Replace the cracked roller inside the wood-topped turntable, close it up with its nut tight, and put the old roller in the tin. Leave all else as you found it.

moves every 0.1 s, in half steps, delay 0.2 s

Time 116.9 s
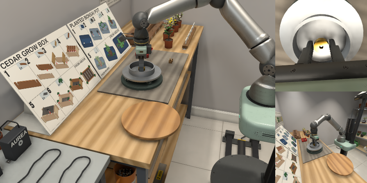C531 R506639530500600500505500600030e592562552

R500500500500504500500
R500500500500522500500
R500500500500546500500
R500500500500572500500
R500502500500592500500
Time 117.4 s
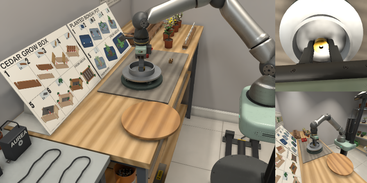C531 R506639530500600500517500599030e592560550

R500502500500600500500
R500502500500602500500
R499502498500602500500
R499502498500602500500
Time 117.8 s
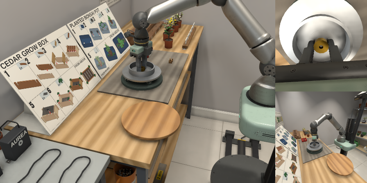C531 R506639530500600500576500565030e592556544

R499502498500602500500
R499502498500602500500
R499502498500602500500
R499502498500600500500e498494481
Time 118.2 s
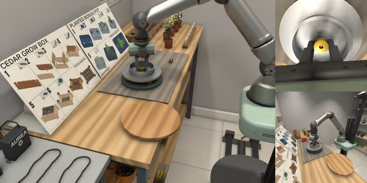C531 R506639530500600500600500493030e592553537

R499502498500592500500
R499502498500584500500
R499502498500574500500
R499502498500564500500
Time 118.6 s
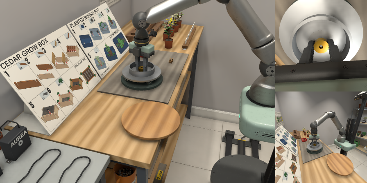C531 R506639530500600500570500428030e592552533

R499502498500554500500
R497502499500546500500
R497502499500540500500
R497502499500534500500
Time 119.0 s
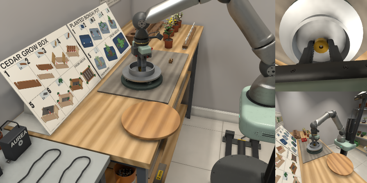C531 R506639530500600500530500405030e592551530

R497502499500528500500
R500502500500524500500
R500502500500516500500
hold
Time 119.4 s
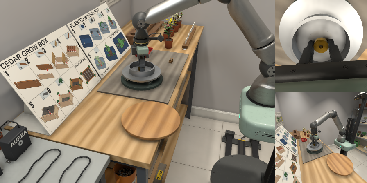C531 R506639530500600500509500400031e591550528

hold
R500502500500504500511
hold
hold
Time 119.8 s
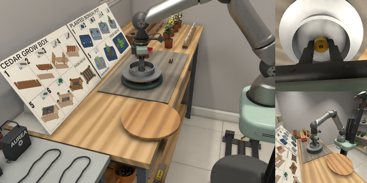C531 R506639530500600500505500400031e591550528

hold
R500496500
R500486500
R500472500
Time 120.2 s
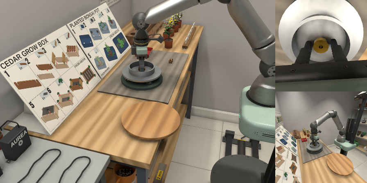C531 R506639530500600500504500400042e591550528

R501454497
R506442489503498501488
R517452458514494507500
R528474427525490513500
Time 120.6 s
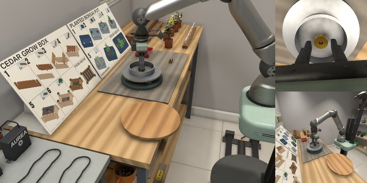C531 R506631530500600501504501400042e594548526

R534492407530486515500
R538502401533484516500
R538506399534484518500
R539506398534484518500
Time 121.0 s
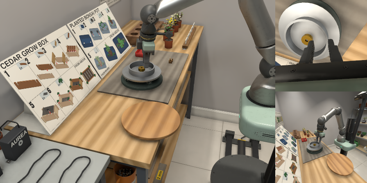C531 R512627513490598519511520403030e604540512

R538504399533484516500
R539504397535484516500
R539504397536484517500
R539504397534484518500
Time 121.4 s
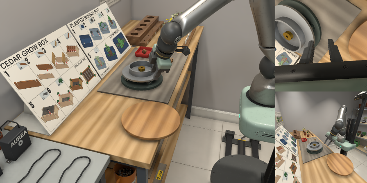C531 R520628491474587541518546413030e610537500

R537502397533486516500
R536502396533486516500
R538502395534484518500e475532430
R540502394534484518500
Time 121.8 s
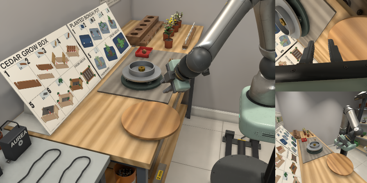C531 R528628468458570558520570431030e607541486

R538502395534484518500
R536506396536484517500
R528528412539482520500
R518550434542480521500
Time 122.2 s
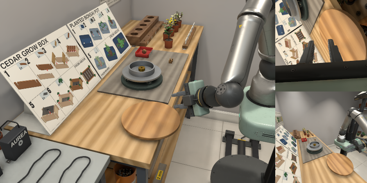C531 R536628444442546567517587454030e602550468

R508568462541482520500
R497576488536484517500
R488572503530486515500e495566437
R483562512525488513500e501558447
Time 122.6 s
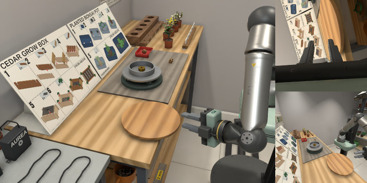C531 R539640432428516568507598484030e598566449

R476536519514492507500
R468514527505498502500
R464502528
R467502525
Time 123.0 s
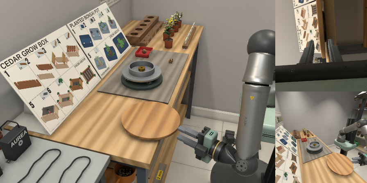C531 R535651435423500564500600500030e597575443

R471498523
R477498518
R489500509
R497500503
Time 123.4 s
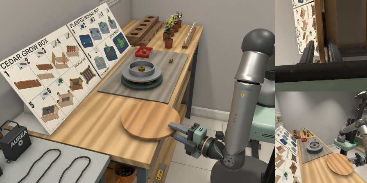C531 R528651440423500564500600500030e594574446

hold
hold
R500500500500500500470
hold
hold
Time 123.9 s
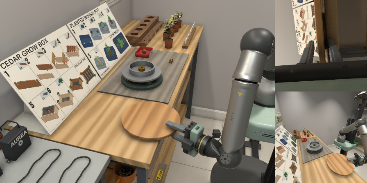C531 R527651441423500564500600500030e594574446

hold
R500492500
R500480500
R500460504
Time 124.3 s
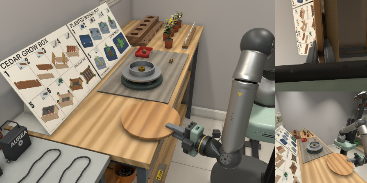C531 R527651441423500564500600500012e594574446

R498442512
R497426528
R495420550502500504500
R494426568
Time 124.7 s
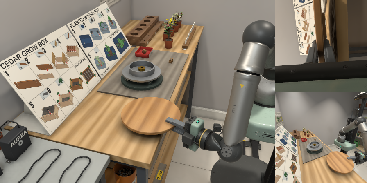C531 R527641443423502564501600499012e598564452

R491438582
R492454593503502503500
R490474600
R489490602
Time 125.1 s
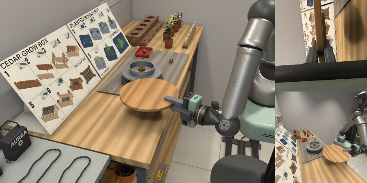C531 R525627459423501563501600499012e603551465

R489496607
R491498606
R490498604
R490498604
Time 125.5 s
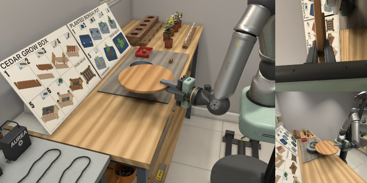C531 R523625482423500563500600500012e604546475

R490498604
R491498602
R491498595
R494506572
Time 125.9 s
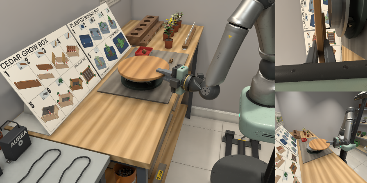C531 R521625505423500563500600500012e604543484

R498518540
R500524515
R500522504
R500516500
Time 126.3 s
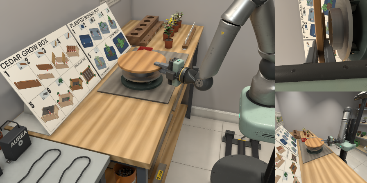C531 R520628518423500564500600500012e600545487

R499512498
R500508500
hold
hold
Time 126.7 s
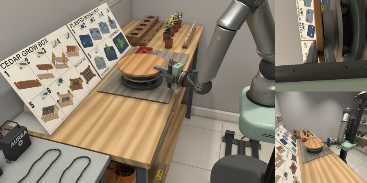C531 R520632518423500564500600500012e597547486

hold
R502500499500500500518
hold
hold
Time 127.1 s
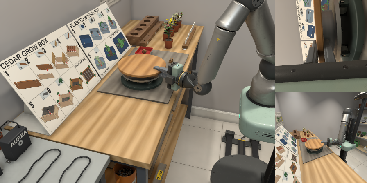C531 R520632518423500564500600500013e597547486

hold
R505500496
R514500487
R529500477
